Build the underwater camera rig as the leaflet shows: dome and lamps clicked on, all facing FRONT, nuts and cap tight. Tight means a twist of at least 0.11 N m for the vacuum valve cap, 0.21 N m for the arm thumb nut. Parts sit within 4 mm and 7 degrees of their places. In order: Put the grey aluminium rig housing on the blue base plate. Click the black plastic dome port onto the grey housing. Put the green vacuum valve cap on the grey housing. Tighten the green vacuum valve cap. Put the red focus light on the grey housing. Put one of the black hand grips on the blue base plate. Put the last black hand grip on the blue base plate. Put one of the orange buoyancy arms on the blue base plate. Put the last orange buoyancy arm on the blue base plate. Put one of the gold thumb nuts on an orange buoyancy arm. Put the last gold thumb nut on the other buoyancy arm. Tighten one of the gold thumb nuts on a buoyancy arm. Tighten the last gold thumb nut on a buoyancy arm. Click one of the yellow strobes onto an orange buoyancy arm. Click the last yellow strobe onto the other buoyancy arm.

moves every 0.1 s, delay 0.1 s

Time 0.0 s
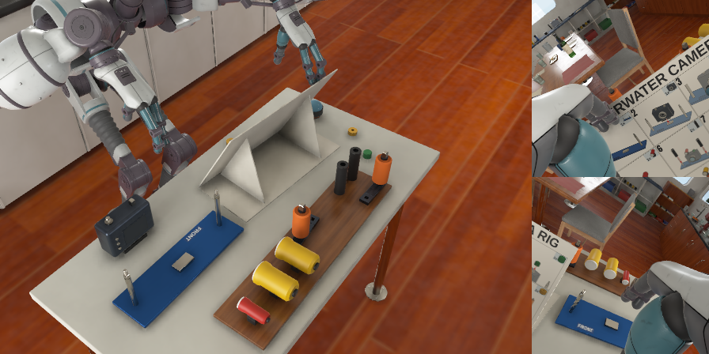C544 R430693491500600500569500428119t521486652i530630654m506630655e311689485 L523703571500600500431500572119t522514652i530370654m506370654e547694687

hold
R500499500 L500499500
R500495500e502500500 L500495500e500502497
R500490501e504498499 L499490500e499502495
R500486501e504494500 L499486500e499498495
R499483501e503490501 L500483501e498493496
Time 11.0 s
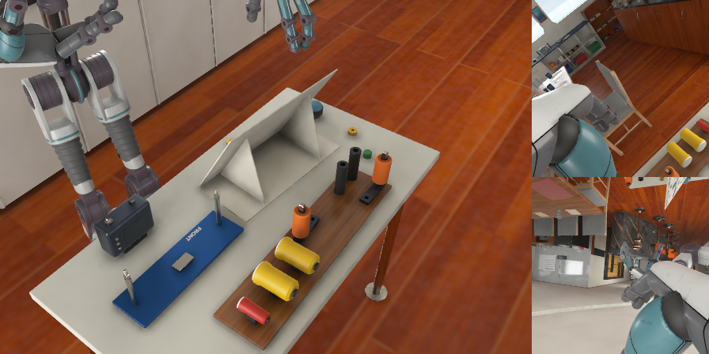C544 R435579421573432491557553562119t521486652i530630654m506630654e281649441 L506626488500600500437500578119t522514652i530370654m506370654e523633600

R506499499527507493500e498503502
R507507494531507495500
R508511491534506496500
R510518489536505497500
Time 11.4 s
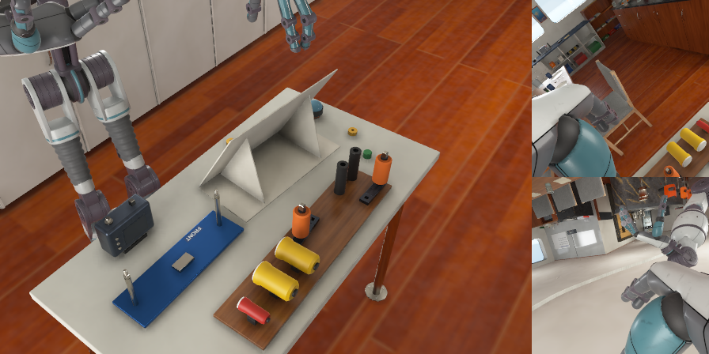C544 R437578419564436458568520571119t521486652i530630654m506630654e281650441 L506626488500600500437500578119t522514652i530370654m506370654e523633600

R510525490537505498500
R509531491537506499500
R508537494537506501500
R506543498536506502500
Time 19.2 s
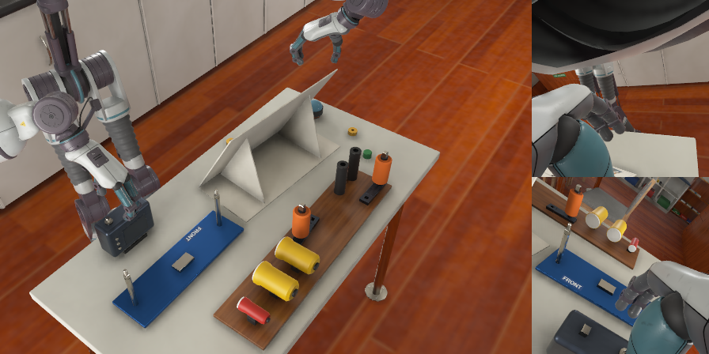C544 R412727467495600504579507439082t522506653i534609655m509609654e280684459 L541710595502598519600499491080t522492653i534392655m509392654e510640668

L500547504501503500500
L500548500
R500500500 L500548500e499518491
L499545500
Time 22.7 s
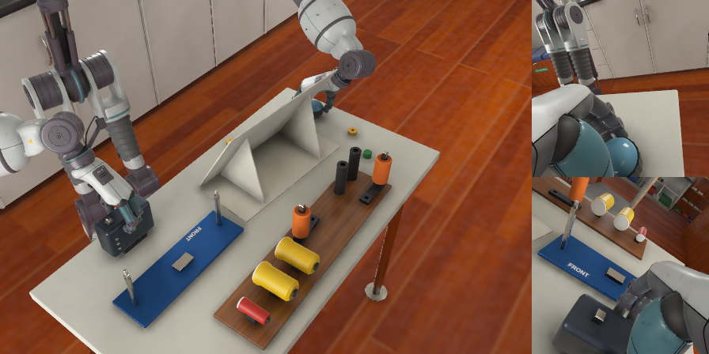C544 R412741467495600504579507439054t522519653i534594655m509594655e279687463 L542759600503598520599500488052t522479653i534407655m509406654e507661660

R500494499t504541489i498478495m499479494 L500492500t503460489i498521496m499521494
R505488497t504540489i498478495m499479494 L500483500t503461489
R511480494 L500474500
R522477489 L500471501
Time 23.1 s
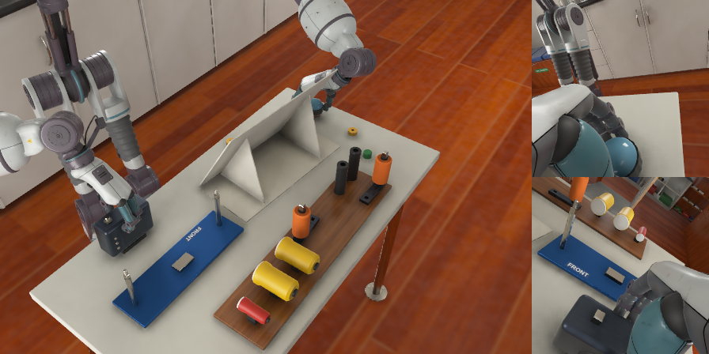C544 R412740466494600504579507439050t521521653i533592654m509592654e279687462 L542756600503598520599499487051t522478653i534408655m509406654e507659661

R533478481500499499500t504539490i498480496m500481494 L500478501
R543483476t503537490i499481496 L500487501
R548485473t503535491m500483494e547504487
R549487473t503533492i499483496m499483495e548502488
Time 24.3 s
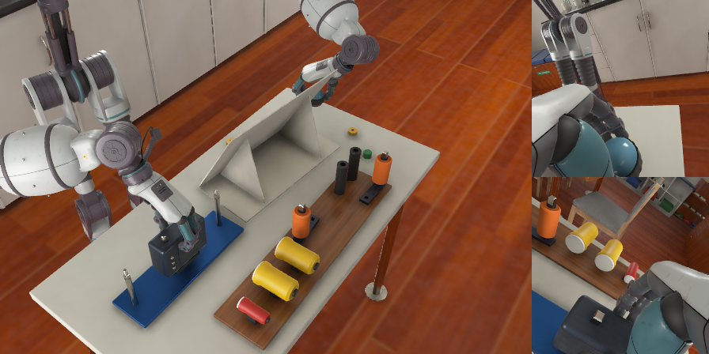C544 R450731445495600504580506440050t522521653i534592655m509592655e316690454 L543746600503598520599500488051t522478653i534408655m509406654e508654664

Ri498482496
hold
hold
R500498500501500500500
R500499500502500501500
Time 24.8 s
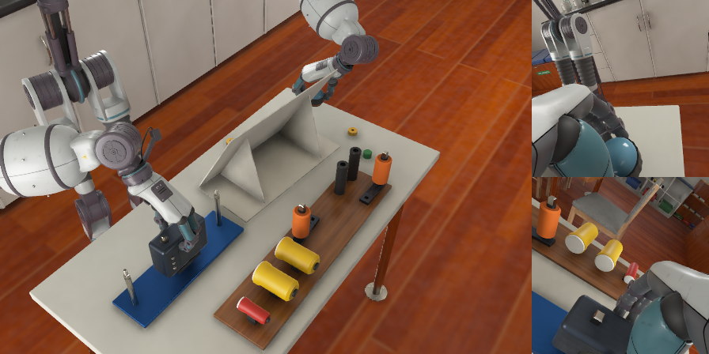C544 R450732445495600503580506440050t522521653i534592655m509592655e316690454 L542746600503598520599500488051t522478653i534408655m509406654e508654664

R500501500502500501500
R500503500502500501500
R500507500
R500509500
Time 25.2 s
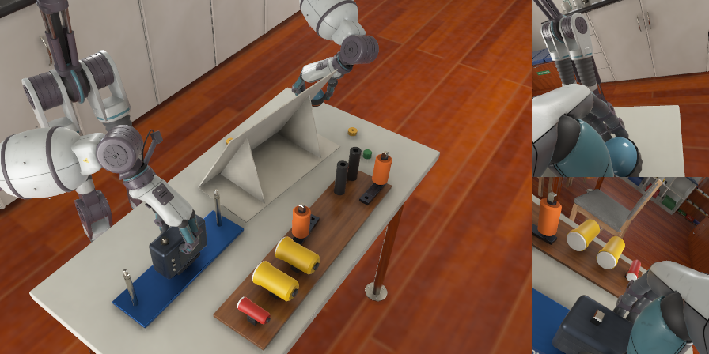C544 R450734445494600506580509440050t522521653i534592655m509592655e317690455 L542746600503598520599500488051t522478653i534408655m509406654e508654663

R499511500
R499511500
R500510500
R499513500
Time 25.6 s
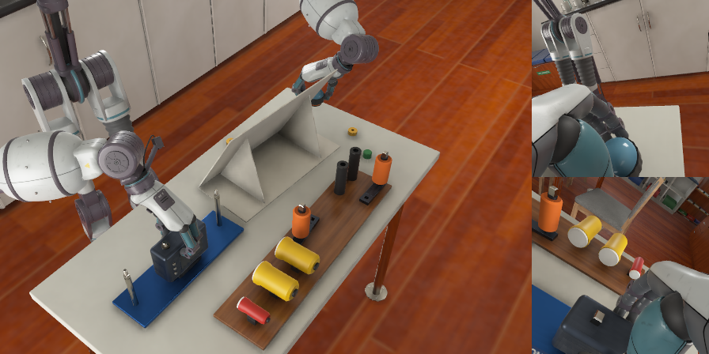C544 R450737445494600506580508440050t522520653i534591655m509591655e316691456 L542746600503598520599499488051t522478653i534408655m509406654e508654663

R499514500
R499514500
R499511501500500500500
R498508501t503536492m499484495
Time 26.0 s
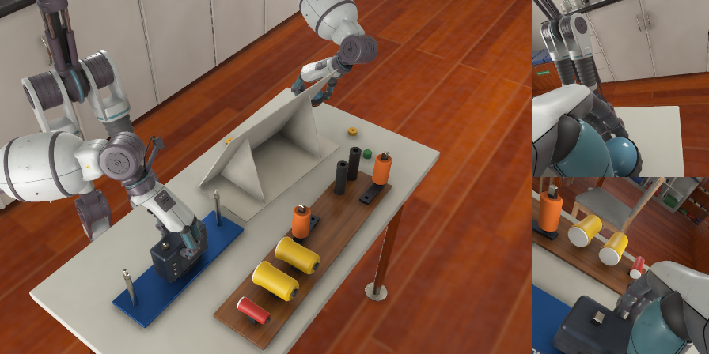C544 R450737445494600507580509440050t521520653i533590655m509590654e317691456 L542747600503598520599500487051t522478653i534408655m509406654e508654663

R498503501
R498498501
R499495501
R499493501
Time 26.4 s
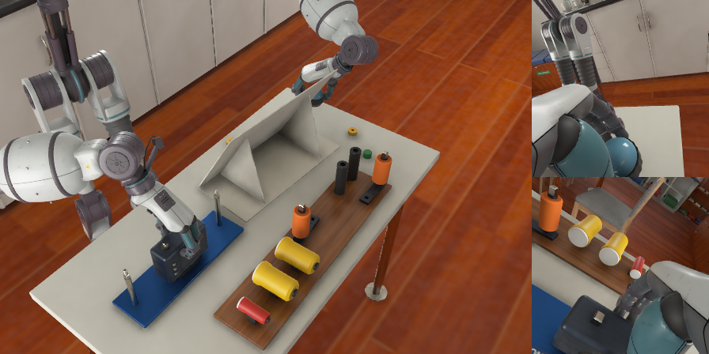C544 R450737445494600507580509440050t522520653i533591655m509591654e317692456 L542747600503598521599500488051t522478653i534408655m509406654e508654663

hold
Rt502534492 Lt504460489i497521495
Rt502532493m499484495
Rt502530493i499483496
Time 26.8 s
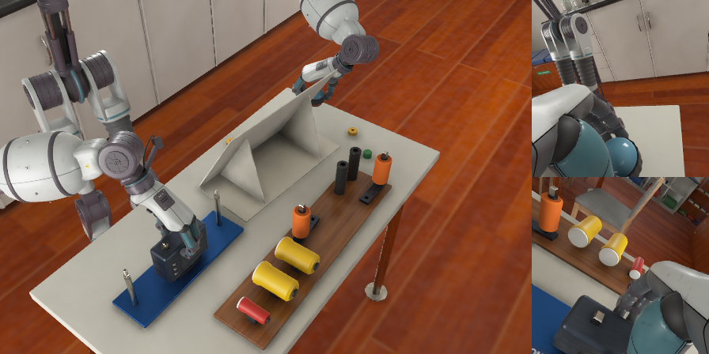C544 R450737445494600506580508440050t522521653i533591655m509591655e316692456 L542746600503598520599500488051t522478653i534408655m509406654e508654664

hold
R499498501t501515498i499492499m500492498 L499496501
R500499501t500501500i499500500m501500500 L499490501
R500500501t500499500i500501500m500501500 L500478501
Ri500501500 L500465501
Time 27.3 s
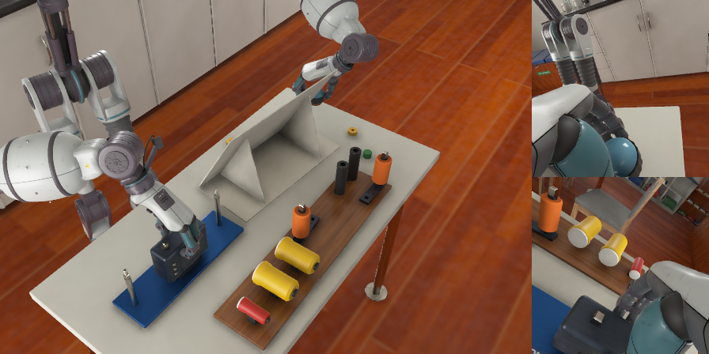C544 R450737445494600506580508440052t522519653i533592655m509592655e316692456 L542744600503598520599499487051t522478653i534408655m509407654e508653664

Ri500501500m500501500 L499456499
R499501500t500500499i500501500m500501500 L494455496499499500500e502474512
R499497500t500497500i500505500m500505500 L487463489497498498500
R499488499t500494499i500509499m500509499e501494494 L478475480494497496500
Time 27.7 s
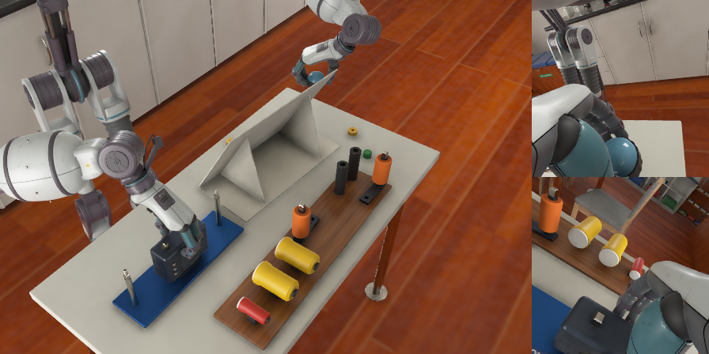C544 R450737445494600506580508440055t521518653i533593655m509593655e317692456 L542731600504598520599499487051t522478653i534408655m509407654e509645668

R500478499t500492500i500510499m500510499e502490492 L469488471491497495500
R501471499499500500500t500492500i500510500m500510500 L463497465489496494500
R502471500t500493500i500508500m500508500 L459501462487495493500
R501478501498500499500t500496500 L458504462487495493500
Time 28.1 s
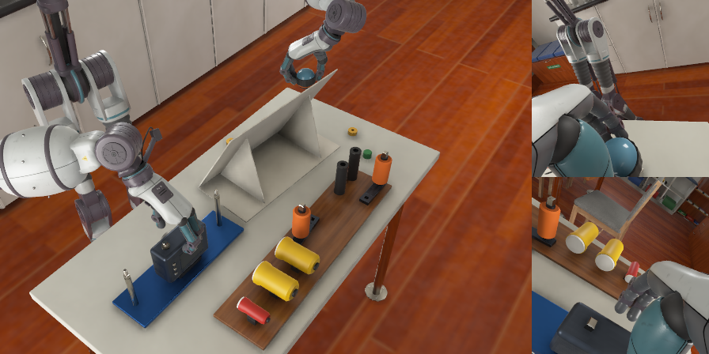C544 R450729444494600506580508440073t521510653i533604654m509604654e317689453 L531722588511599510599490492051t522478653i534408655m509407654e508638672

R500489501 L458503461486495493500
L458503461486495493500
L458502460486495493500
R500500500 L458503460487495493500
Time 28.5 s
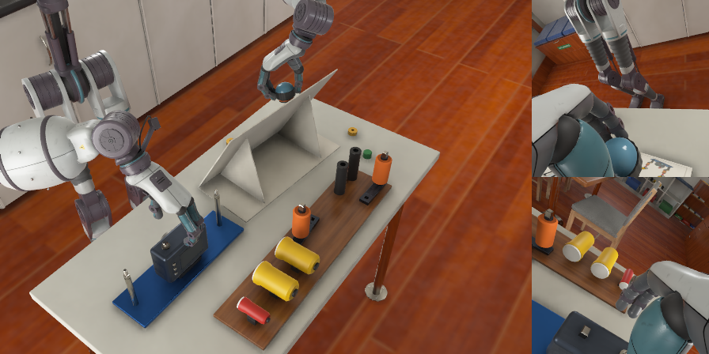C544 R450723445495600504580506440082t521506653i534609654m509609654e318687452 L514724572522597494598478502051t522478653i534408655m509407654e507636675

L458504460487496493500
L458504461486496493500
L457504461486496493500
L457503461487495493500e500524488
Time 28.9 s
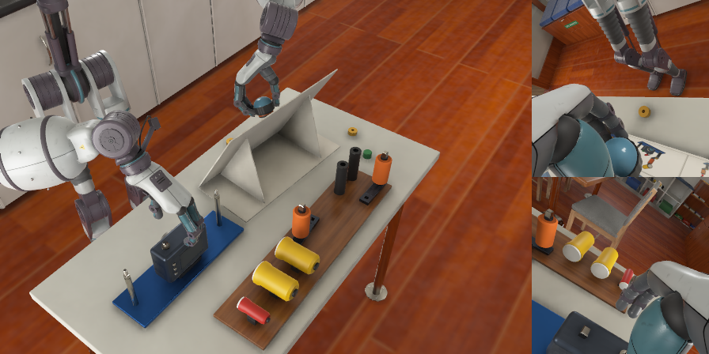C544 R450723445495600504580506440082t521506653i534609654m509609654e318687452 L500725558531593482595470511051t522478653i534408655m509407654e507642673

L457504459487495493500
L457504459486495493500
L457505460486496493500
L457504460487496493500
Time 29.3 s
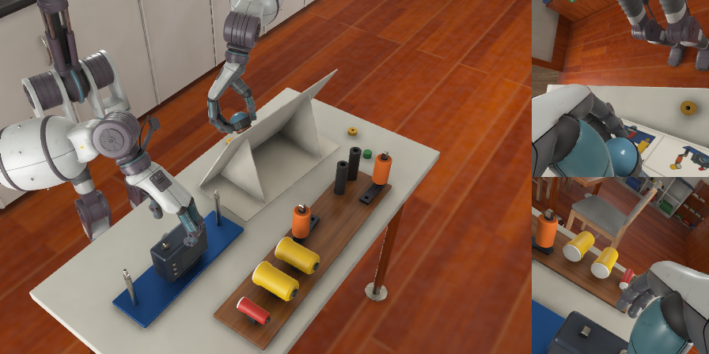C544 R450724445495600504580506440082t521506653i534609654m509609654e318687452 L482727540544584468589463525051t522478653i534408655m509407654e506655667

L457504460487496492500
L457504460487495492500
L457505460487495492500
L458506459487495492500
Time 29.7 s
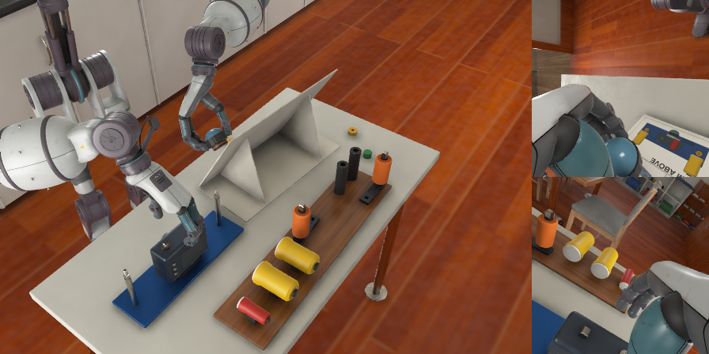C544 R450723445495600504580506440082t521506653i534609654m509609654e318687452 L466728524554572458583459537051t522478653i534408655m509407654e500677656

L461509457487495492500
L466512456487495492500
L471515454488496492500
L475519452488496492500
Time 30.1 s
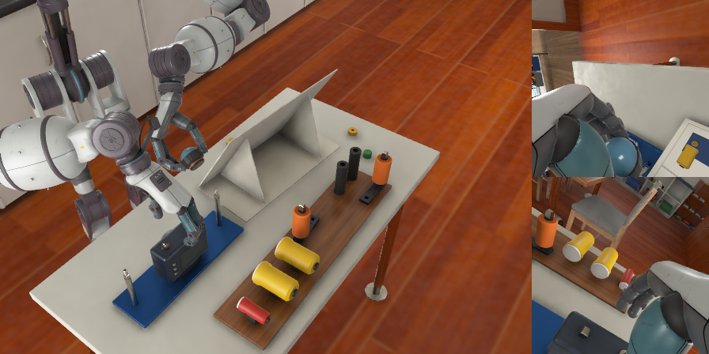C544 R450723445495600504580506440082t521506653i534609654m509609654e318687452 L451731506564558451576458550051t522478653i534408655m509407654e485701642

L477521450488496492500
L477522450487496491500
L477521451487496491500
L477522451487496492500
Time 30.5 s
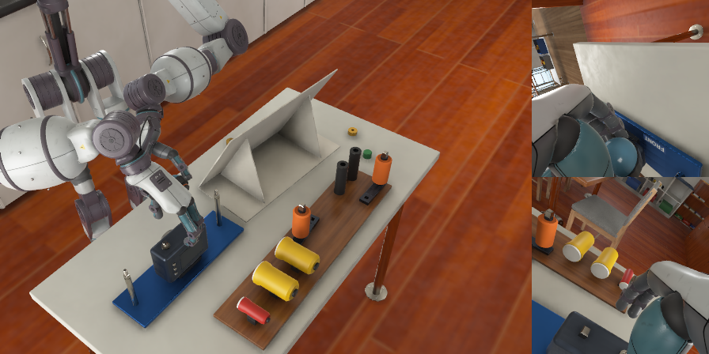C544 R450723445495600504580506440082t521506653i534609654m509609654e318687452 L443738486573542447568459561051t522478653i534408655m509407654e467717629

L479521452488496492500
L480520455489496493500
L483516464491497494500
L487511475494499496500t502460489m500520494
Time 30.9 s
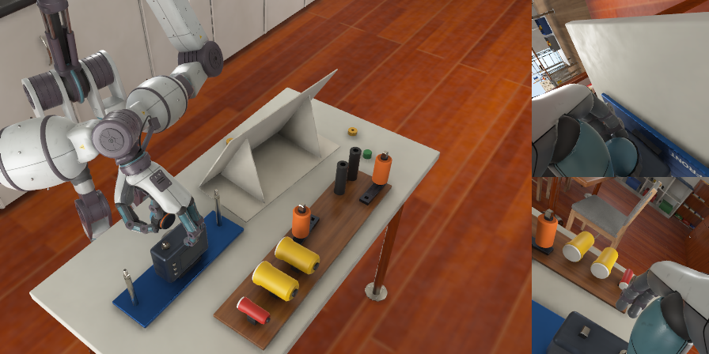C544 R450723445495600504580506440082t521506653i534609654m509609654e318687452 L435746467581526447559463572051t522478653i534408655m509407654e447728618

L493507487497500497500
L497503495
hold
hold
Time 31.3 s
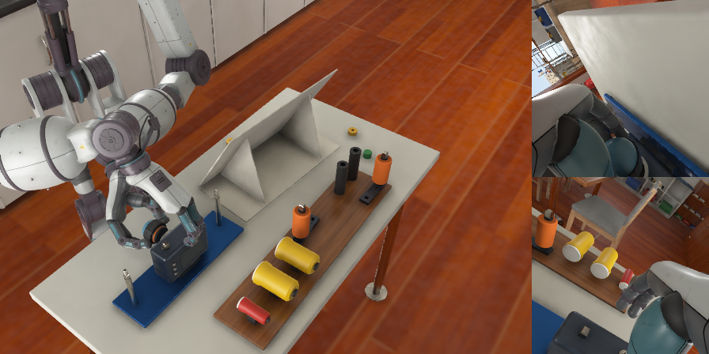C544 R450723445495600504580506440082t521506653i534609654m509609654e318687452 L432748460583519447556465575051t522478653i534408655m509407654e440730613

hold
hold
R500504500
R499509501
R499519502499500500500
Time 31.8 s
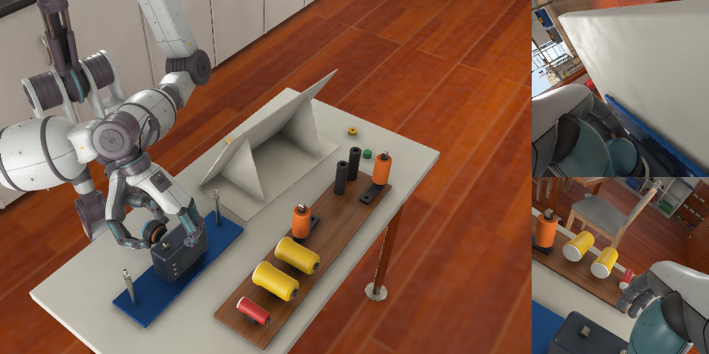C544 R450724444495600504580506440082t521506653i534609654m509609654e318688452 L432748460582519447556465575051t522478653i534408655m509407654e440730613

R498525502
R498527502
R499523500 L500500500499500500500
R500516500
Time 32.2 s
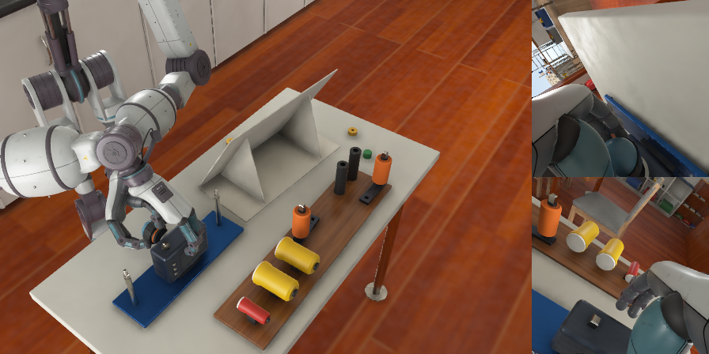C544 R450734445495600503580506440082t521506653i533609654m509609654e316691455 L432749460582519447556465575051t522478653i534408655m509407654e440730613

R499509500
hold
hold
hold
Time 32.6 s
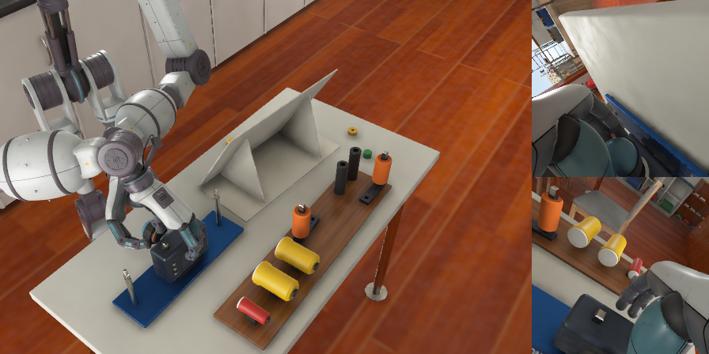C544 R449737445495600503580506440082t521506653i533609654m509609654e315692456 L432749460582519447556466575051t522478653i534408655m509407654e440730613

Rt500506500i500496500m500497500
Rt500509500i500493500m500493500
Rt500512500i500490500m500490500
Rt500512500i500489500m500489500
Rt500511500i500489500m500489500
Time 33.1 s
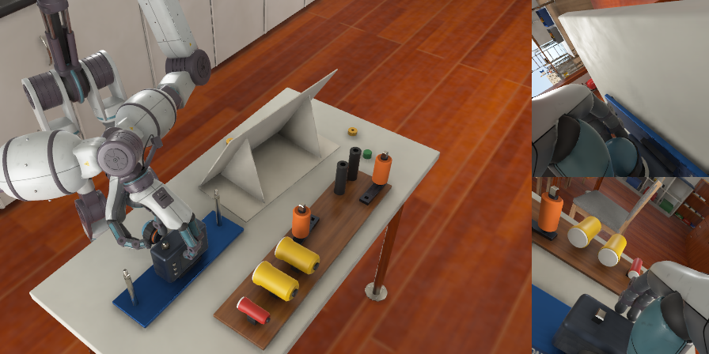C544 R449737445495600503580506440065t521516653i533601654m509601655e315692456 L432749460582519447556466575051t522478653i534408655m509407654e440730613

Rt500509500i500489500m500489500
Rt500501500i500501500m500500499
Rt501504500i500500499m500500499
R500501501t501509499i500496499m500496499
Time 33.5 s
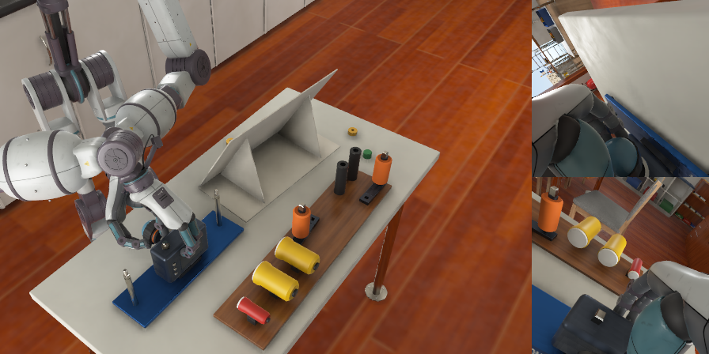C544 R449737445495600503580506440055t521520653i534595655m509595655e316692456 L432749460582519447556466575051t522478653i534408655m509407654e440730613

R500502501t501510499
Rt501511499i499494500m500494499
R500503500
Rt501513498i499494499
Rt501514498i500494499m500494499
hold
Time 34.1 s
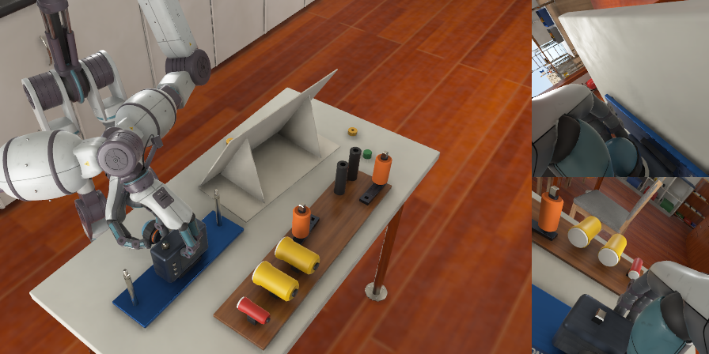C544 R449737445495600504580506440053t521520653i534594654m509594654e316692456 L432749460582519447556466575051t522478653i534408655m509407654e440730613

R500503500t502516498i500493500m500493499
hold
Rt502518497i499492499m499492498
L502500499
Rt502520497i499491499 L503500498
L505501498
Rt502522496i499490498m500491497 L505501498500501500500
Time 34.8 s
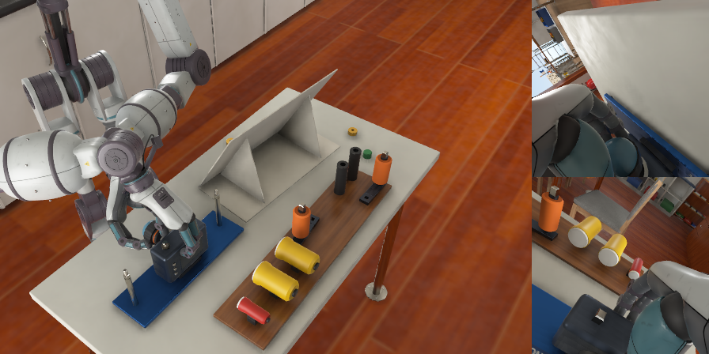C544 R449737445495600504580506440053t521520653i533594655m509594654e316692456 L433749460582519447556466575051t522478653i534408655m509407654e440730613

L506501497
Rt503524495m500490497 L507500494
L510500492
Rt503526495i499489498 L511499491
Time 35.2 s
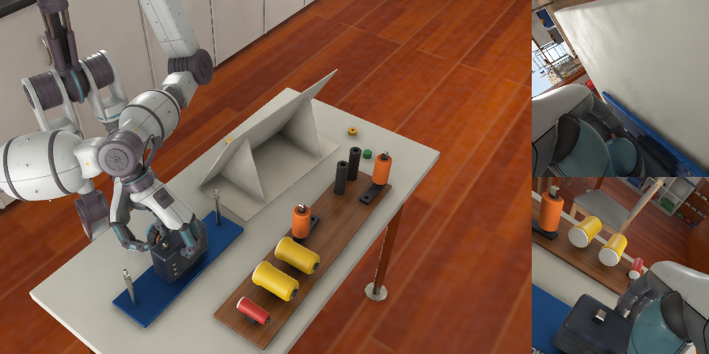C544 R449737445495600504580507440053t521520653i533594654m509594654e316692456 L435749458582519446557466575051t522478653i534408655m509407654e442730612

L511499492
Rt503528494i499488498m500488497 L511499491
L510500493
Rt503529494i499487498 L512499491
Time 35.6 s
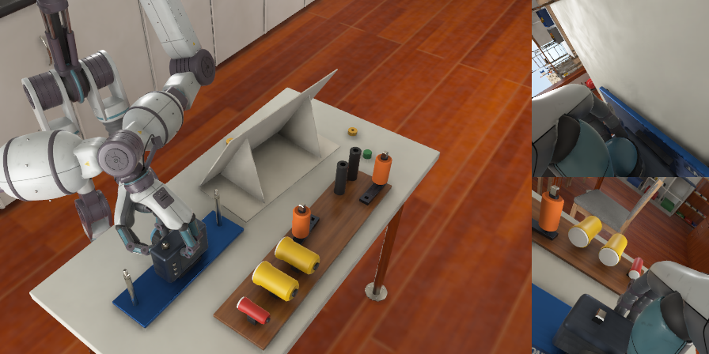C544 R449737445495600504580507440053t521521653i533594654m509594654e316692456 L438749456582519446557466575051t523479653i534408655m509407654e444729610

Ri499485498m499486497 L512500491
hold
Rt503526494i499482497m499483495 L508499494
L506499496
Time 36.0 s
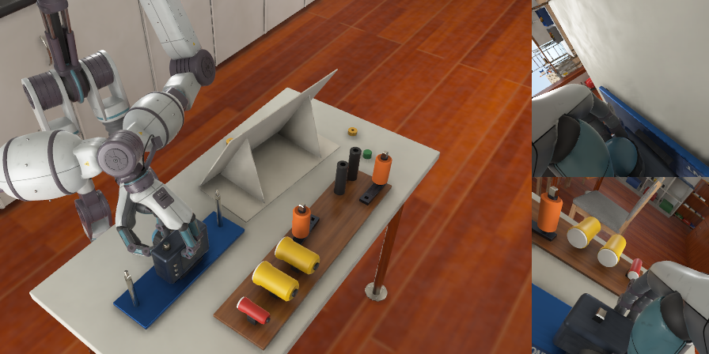C544 R450737445495600503580506440050t520525653i533595655m509595655e316692456 L439749455582519446557466575051t523479653i534408654m509407654e444729609

Rt504527494m500482495 L503500499
Rt504529493i498481496 L500500501
R499504502 L499500502
Rt504531492i498481496m499482495 L497500503
hold
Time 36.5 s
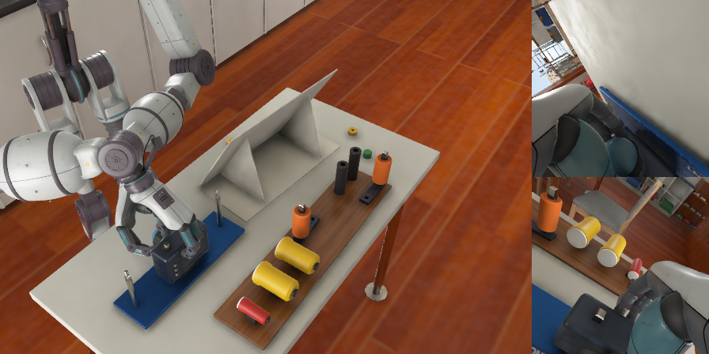C544 R450737445495600504580506440050t521524653i533595655m509595654e316692456 L439749456582519446557466575051t523478653i534408655m509407654e444729610

Rt504533491i499480496m499481494
hold
Rt505535491i498479496m499480494
hold
Rt505536490 L498499502t501479496i499511498m500511497
R499503502e498498499 L500500501500500499500t501500500i500501500m500501500
L500500500t500501500i500499500m500499500
R499502501
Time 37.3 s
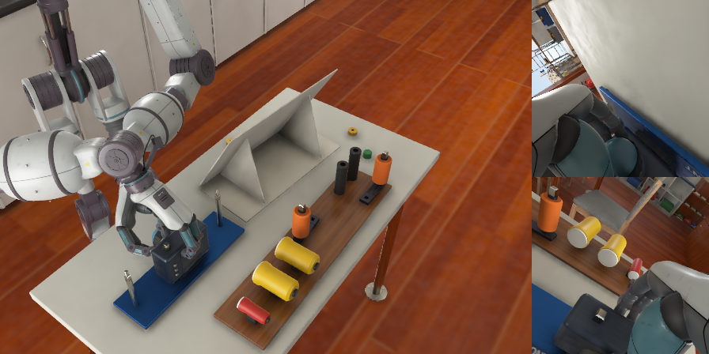C544 R450737445495600504580506440050t520524653i533594655m509595654e316692456 L439749456582518446557466575053t522480653i534407655m509406655e444729610

Lt499500500i500499500m500499500
R499501500 Li500499500m500499500
L498499502t500504500i500495500m500495500
L495498503t500507500i499491500m500491500
R499500500 L494499504t499509500i499489500m500489500
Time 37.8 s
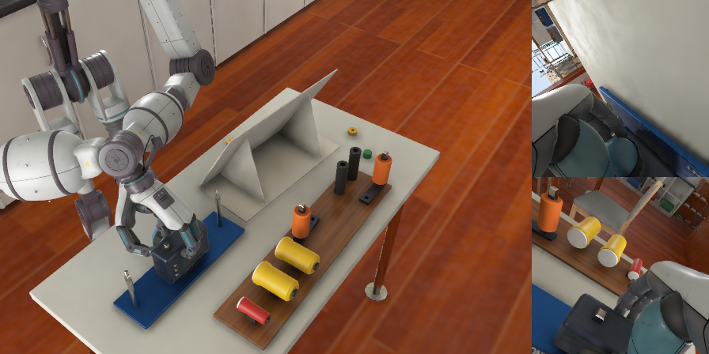C544 R450737445495600504580506440050t521524653i533594655m509594654e316691456 L438749456582518446557465575060t522483653i534403655m509402655e444729610

Lt499507500i500492500
Lm500497500
Lt500501500
L500500500
Rt503528494i499484497m499485496 L499500501
Rt501510499i500494499m500495499 L495499503
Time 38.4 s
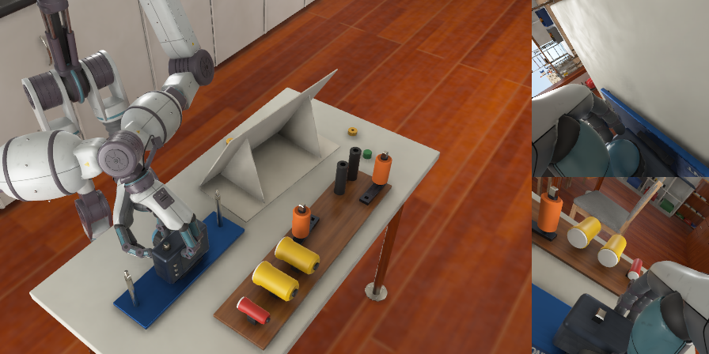C544 R450737445495600504580506440050t521524653i533594655m509594654e316691456 L437749457582518446557465575077t521491653i534394655m509393655e443729611

Rt500499500i500501500m500501500 L489498507
L481496512
Ri500501500m500501500 L476495516
Rt500499500 L478496514
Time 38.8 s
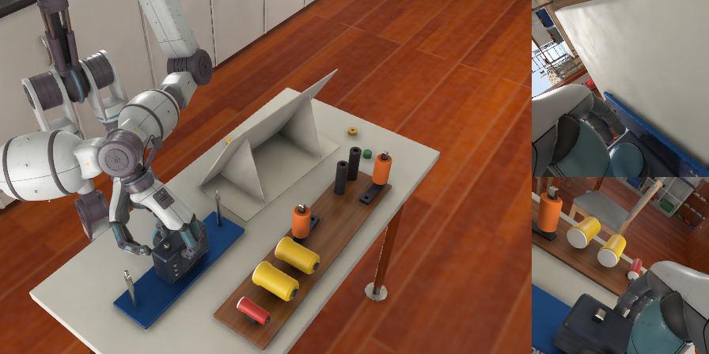C544 R450737445495600503580506440054t521522653i534596655m509596655e316691456 L434748459582518446557465575077t521491653i534394655m509393655e441730613

R500500500t500497500i500502500m500502500 L486497509
R501496500t500491500i499506500m500506500 L494498504
R501490499t500490500i499511500m500511500
R501480498500499500500t500490500i500510500
